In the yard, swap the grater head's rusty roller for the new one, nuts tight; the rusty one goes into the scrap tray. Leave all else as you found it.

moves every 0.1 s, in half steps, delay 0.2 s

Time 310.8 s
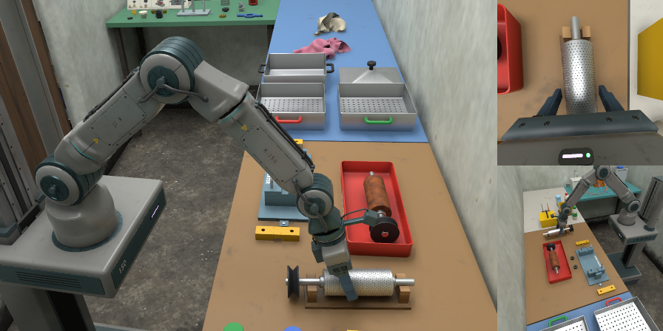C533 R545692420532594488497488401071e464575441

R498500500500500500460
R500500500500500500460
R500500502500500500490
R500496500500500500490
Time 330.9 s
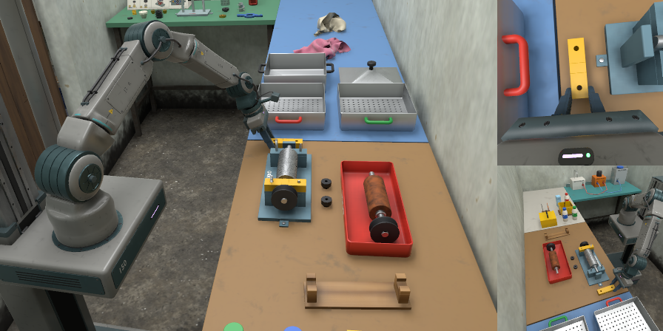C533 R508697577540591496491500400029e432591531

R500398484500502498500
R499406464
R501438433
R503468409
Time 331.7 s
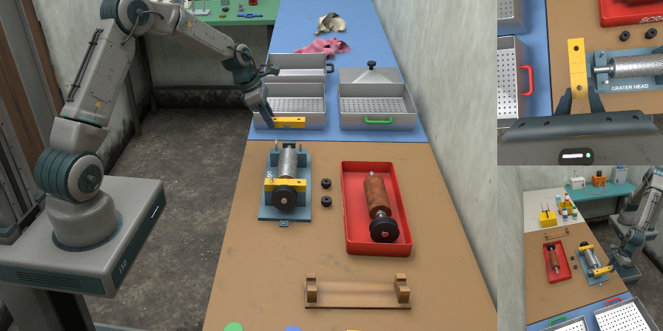C533 R508670558541591496490500400029e427568514

R501510476
hold
hold
hold
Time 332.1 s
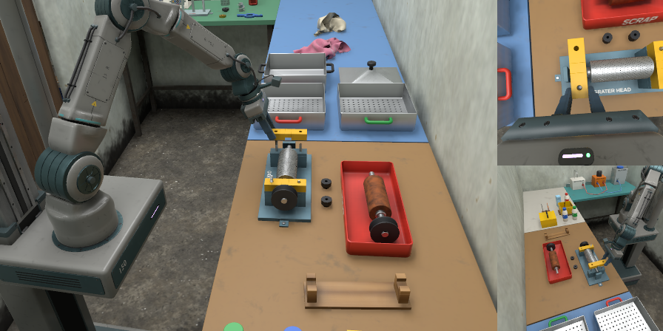C533 R508672546541591496490500401029e427565509

hold
hold
R500504500
R500510500
R500512498
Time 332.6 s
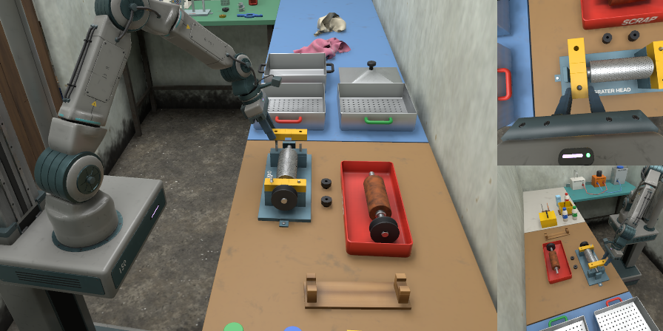C533 R508672546541591496490500401029e427565509

R500510498
R500514500500500500500
R500520500
R500526500
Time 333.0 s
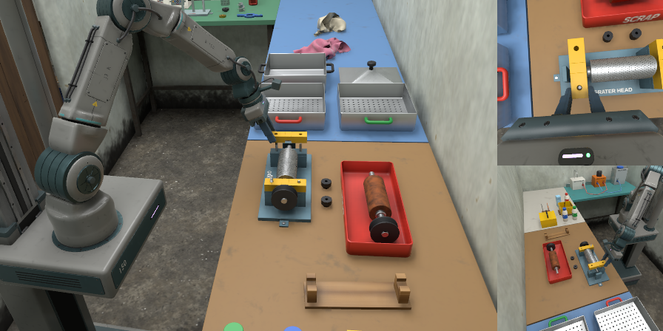C533 R508674546541591496490500401029e427566510

R498528500
R498528500
R500526498
R500514498
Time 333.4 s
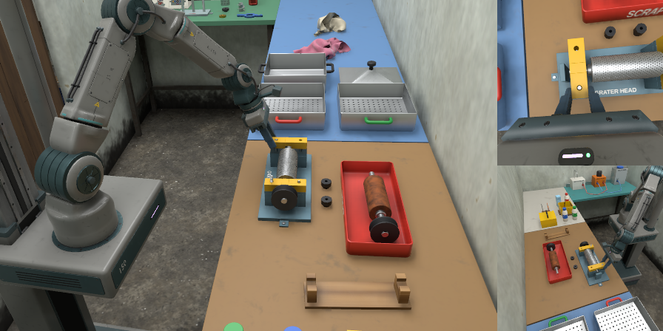C533 R508680546541591496490500401029e429568512

R500504498
hold
hold
R500500500500500500513
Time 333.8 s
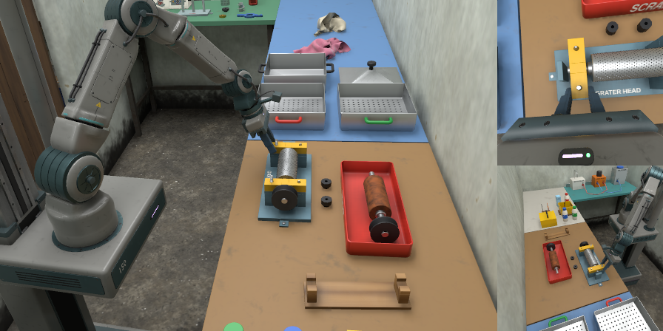C533 R508683546541591496490500401029e430570514

R500502500
hold
R500486500
R500462500
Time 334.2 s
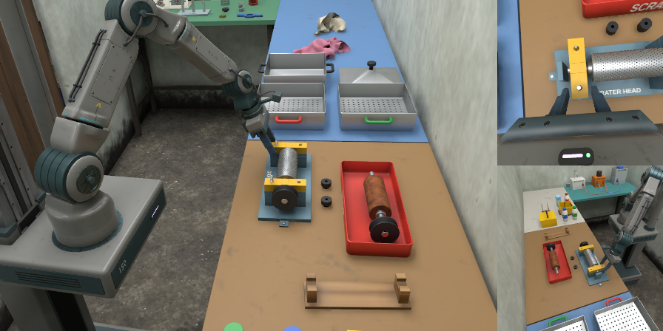C533 R508684546541591496490500401042e430570514

R505442493501498504500
R516430486499496508500
R540444468498492512500
R564472453496490517500
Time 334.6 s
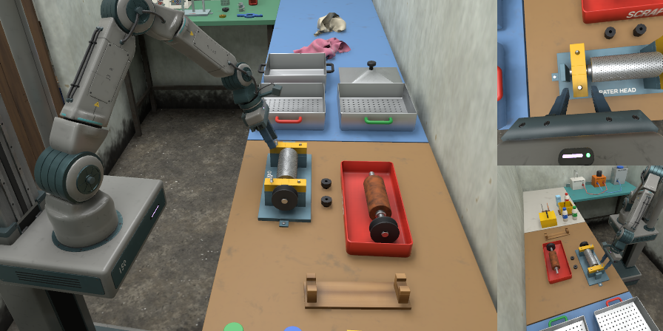C533 R508677546540592496490500400042e429567510

R581494442499488518500
R584500438498488516500
R582500438498488516500
R581502440498488516500
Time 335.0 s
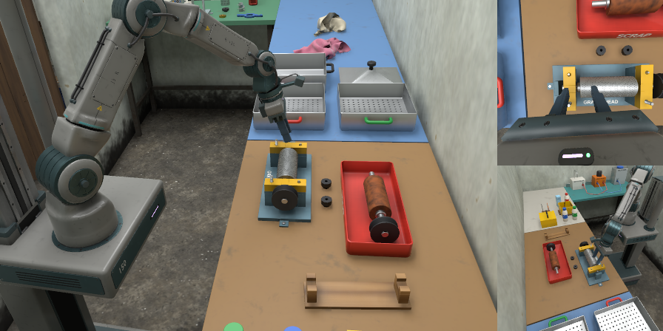C533 R521669537529596497498497400042e440566500

R577520443501488518500
R565542448501486520500
R545566463501486520500
R522586483501486518500
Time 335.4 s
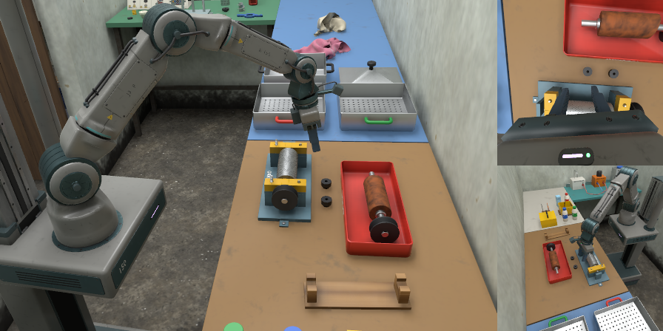C533 R538670524517599498507497400042e457574491

R505582495500488514500
R500562500499492510500
R498536500
hold
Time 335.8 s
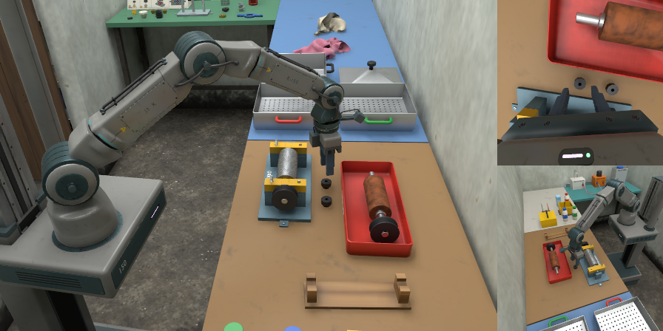C533 R545687519503600500518499402042e470589489

hold
hold
R500504500
R500516500
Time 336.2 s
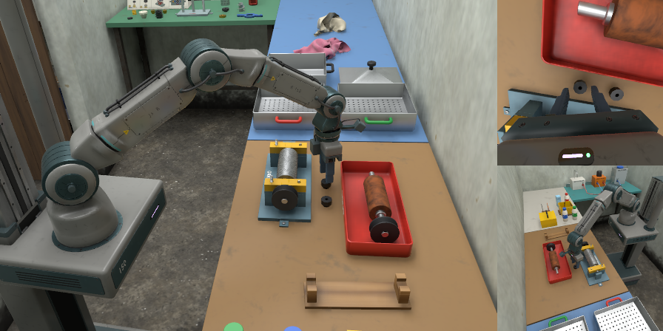C533 R544691519501600500519500402042e472592489

R500528500500500502500
R500530500
R500524498
R500512498
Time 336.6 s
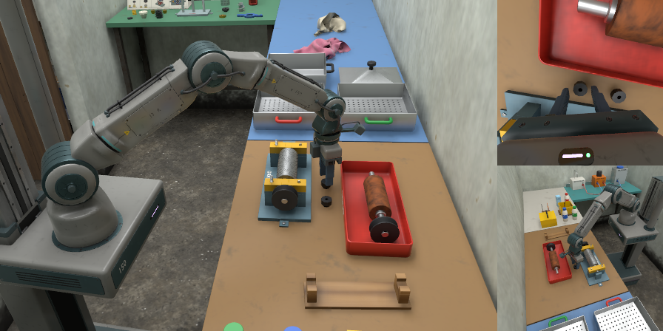C533 R544695519500600500519500402042e473594489

hold
R500500500
hold
R500500500500498500460
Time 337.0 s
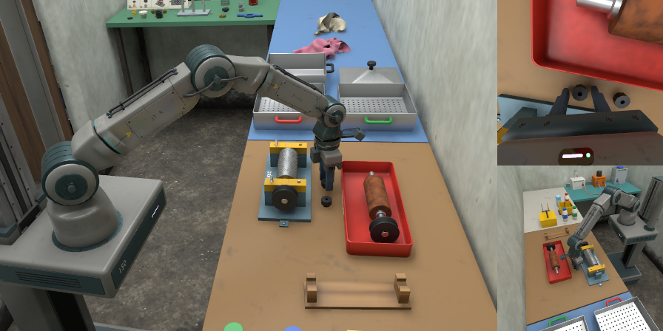C533 R544698519500600500519500402042e474596490

R500498500500498500460
R500498500500500500472
hold
R500496500500498500500
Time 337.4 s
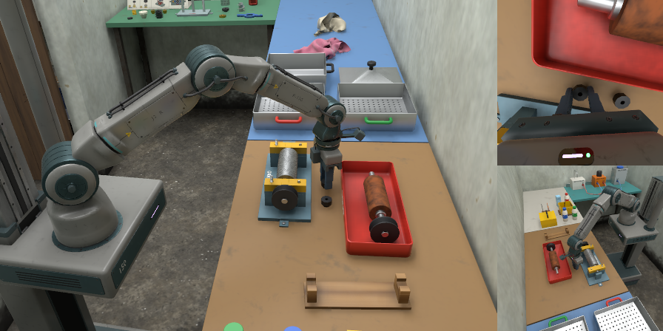C533 R544698519500600500520500402028e474596489

R500478500500488500500
R500456500500474500500
R500442498500442500500
R500438498500412500500
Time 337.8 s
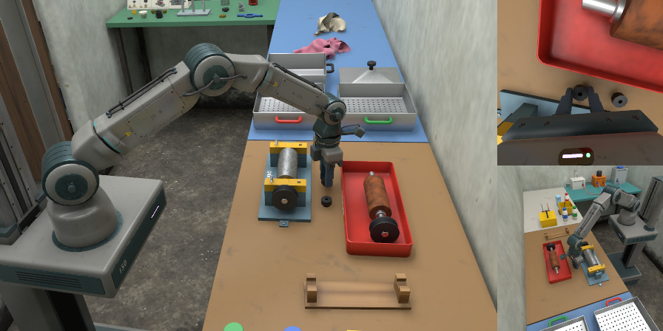C533 R545695519500600500526500403027e474595489

R498438500500400500500
R496440503498396500500
R493448505498396500500
R487456508498398500500
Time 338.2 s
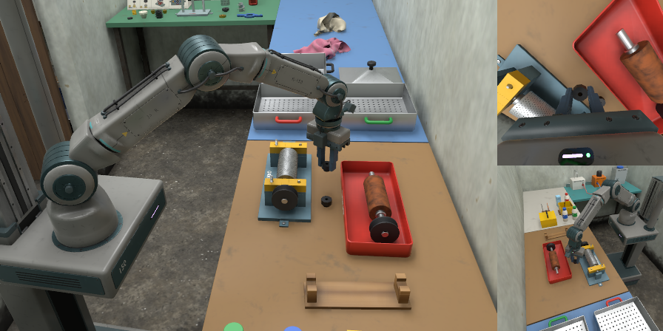C533 R544681519500600500579500439027e472589483

R478464515498396500500
R473470522500396500500
R467480527500398500500
R460490530498398500500
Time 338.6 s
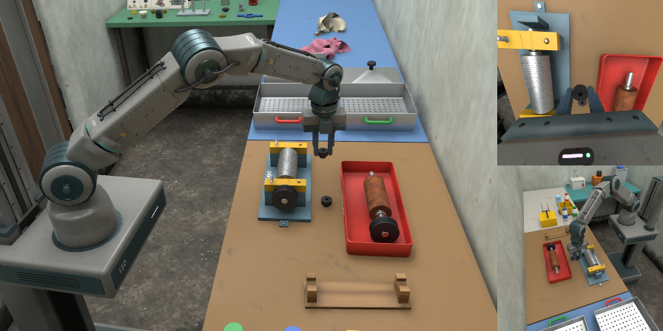C533 R541672522500600500599500513027e471584478

R454494535498396500500
R453498539500396500500
R451500539500396500500
R451500539500398500500
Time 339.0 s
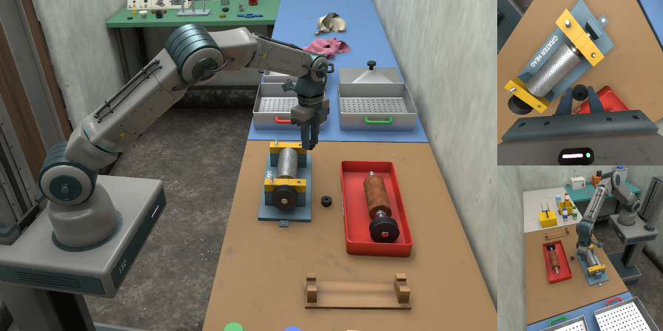C533 R532670529500600500561500579027e469581476

R451500539500398500500
R451500539500396500500
R451502539498396500500
R453502537498400500500
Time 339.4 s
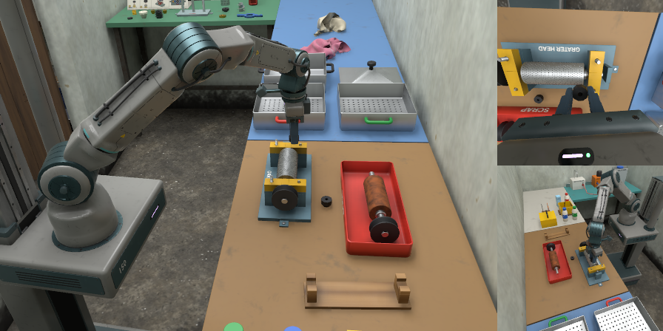C533 R521670537501600500488500599027e468580474

R458508532500414500500
R467510525500432500500
R482508515500460502500
hold
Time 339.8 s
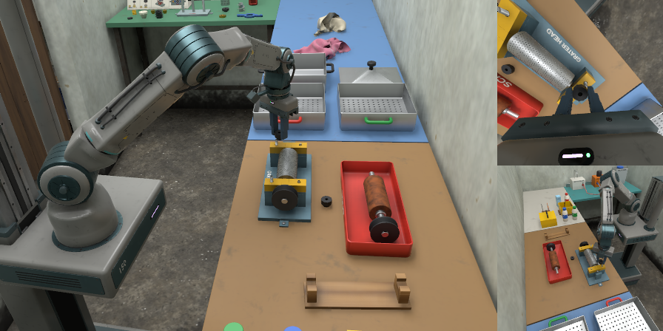C533 R511671545501600500427500568027e469581474

hold
hold
R500508500500500498500
R500516500
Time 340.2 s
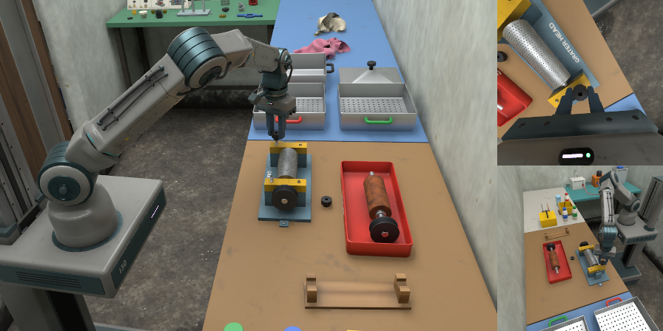C533 R510672546500600500420499560027e470582474

R500520500
R500516500500508500500
R500510500500546500500
R500502498500588500500
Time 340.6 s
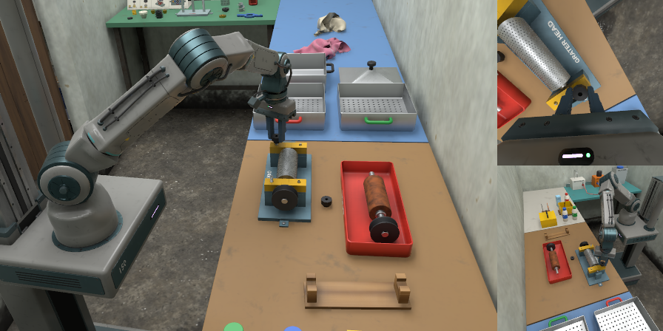C533 R510675546500600500420500560027e471583475

R500502498502608500500
R500502500502612500500
R500502500502612500500
R500500500502612500500
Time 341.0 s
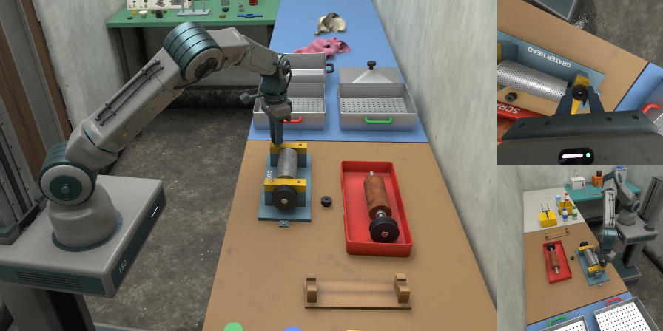C533 R510676546500600500472500596028e468581478

R500500500502610500500
R500500500502610500500
R500500500504612499500
R500500500504612499500
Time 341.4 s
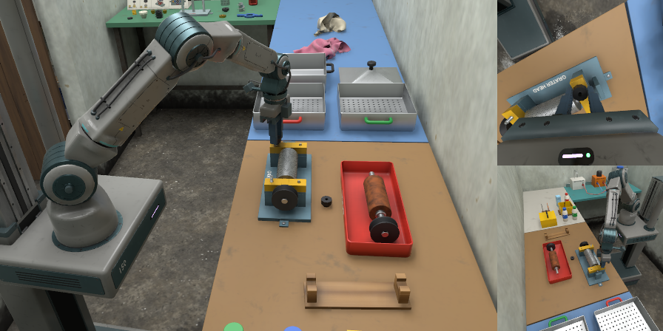C533 R510676546500600499553501585027e463577484

R500500500502610498500
R500500500502610498500
R500500500502612498500
R500498500502612498500
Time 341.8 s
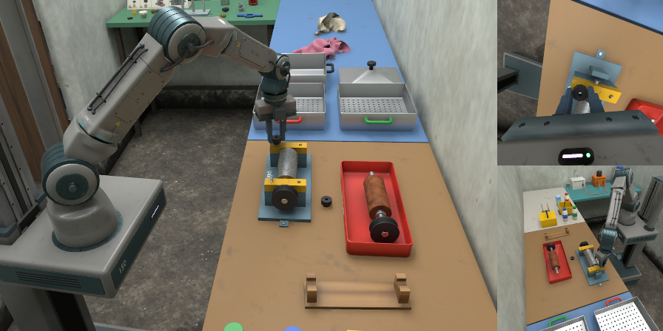C533 R510676546499600499598501518027e459575489

R500498500502610498500
R500498500502610498500
R500498500502610498500
R500498500502612498500
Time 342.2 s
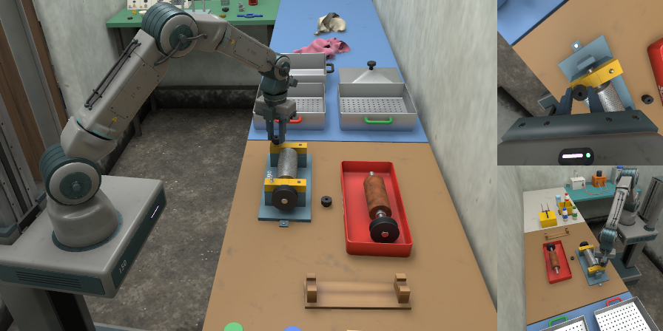C533 R510676546499600499579500438027e454574495

R500498500502612498500
R500498500502610498500e472496532
R500498500502610498500
R500498500502610498500
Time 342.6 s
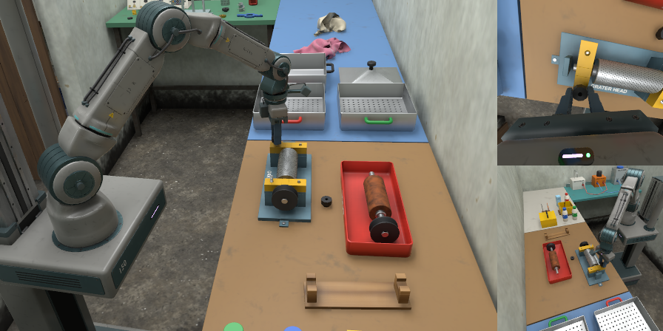C533 R510676546499600500507500400027e450573500

R500498500502612498500
R500496500502612498500
R500496500502610498500
R500496500502610498500
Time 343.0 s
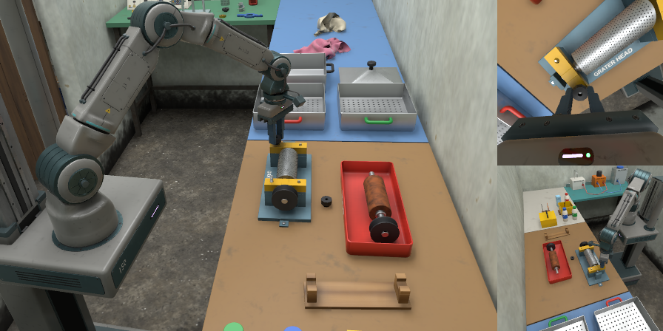C533 R510676546499600500430499428027e445574507

R500496500502610498500
R500496502501612496500
R500496502501612496500
R500496502502610498500
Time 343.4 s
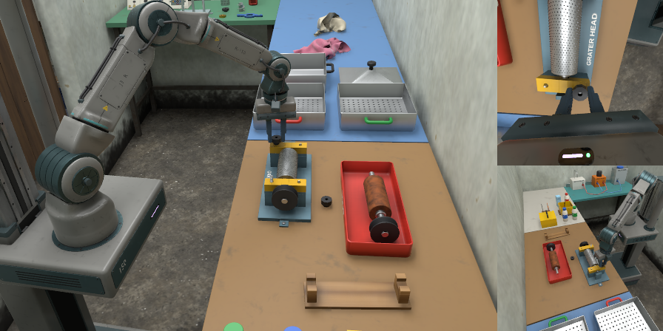C533 R510676546499600500400499503027e441575512

R500496502502610498500
R498496502502604498500
R498496502501564496500
R500496502502522498500
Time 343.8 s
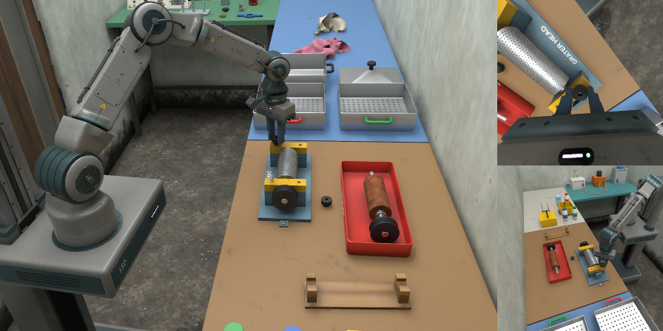C533 R510676546499600500435499576027e437578518

hold
R500496500500500498500
hold
hold
R498496502500498498511
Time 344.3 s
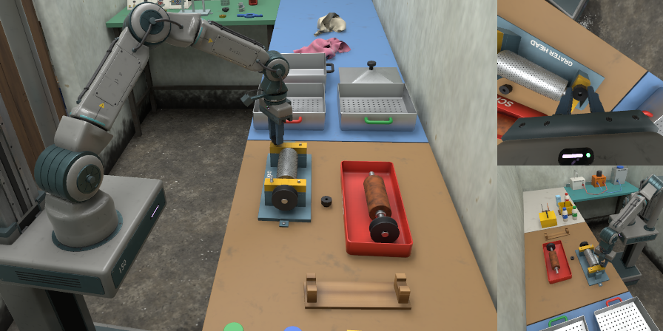C533 R510676546500600500452500588027e435579520

hold
hold
hold
R502500498500492500500
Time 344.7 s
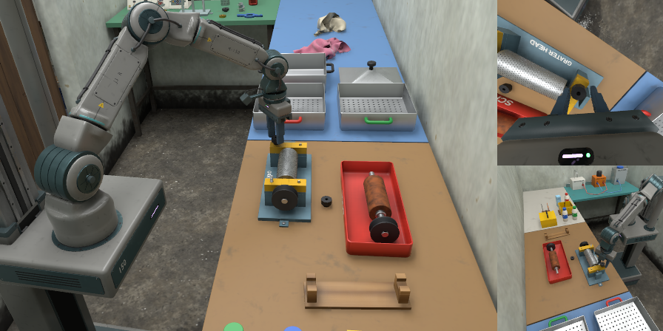C533 R510676546500600500451500587038e435579520

R500498498500454500500
R500498498498412500500
R500500498498392500500
R500500498498390500500
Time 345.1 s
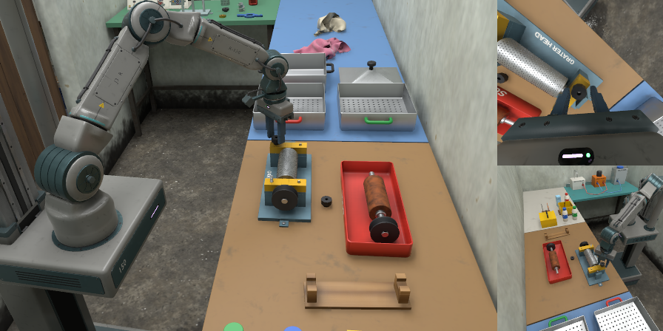C533 R510676546500600500432500573038e436578519

R500500498500390500500
R500500500500388500500
R500498500498388500500
R500498500498390500500
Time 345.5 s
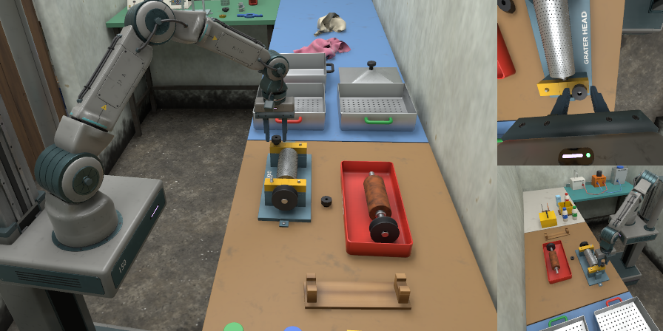C533 R510676546500600500400500499038e440575513

R500500500498390500500
R502500498498390500500e515496480
R500500498498390500500
R500500500500388500500
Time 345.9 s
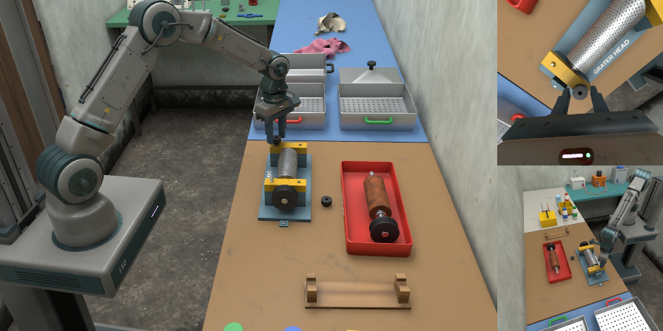C533 R510676546500600500434500425038e444573507

R500500500500388500500
R500500498498390500500
R500500500498390500500
R500500500498390500500
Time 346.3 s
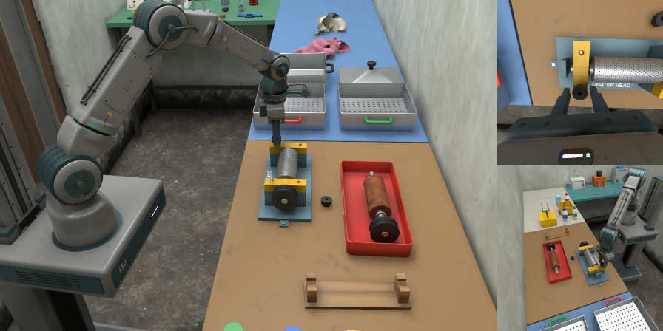C533 R510676546500600500512500401038e448572501

R500500498498390500500
R500500500498390500500
R500500500500388500500
R500500498500388500500
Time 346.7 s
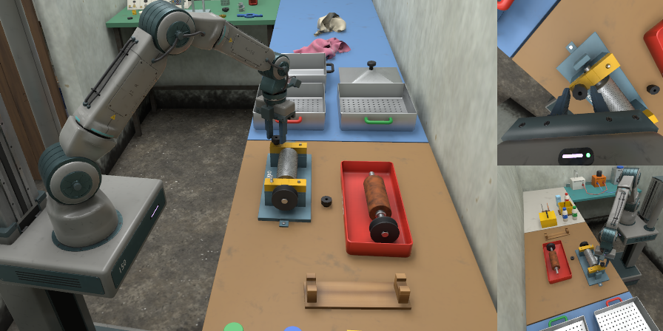C533 R510675546500600500582500442038e453573496

R500500498498390500500
R500500500498390500500
R500502500500390500500
R500502498500390500500
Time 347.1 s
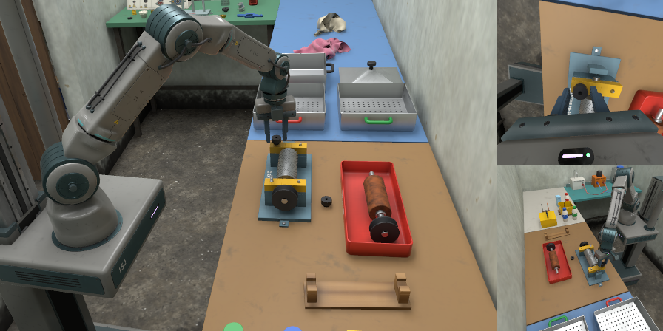C533 R510675546500600500597500522038e457574490

R500500498500390498500
R500500500498388498500
R498500500498388500500
R500500500500390500500
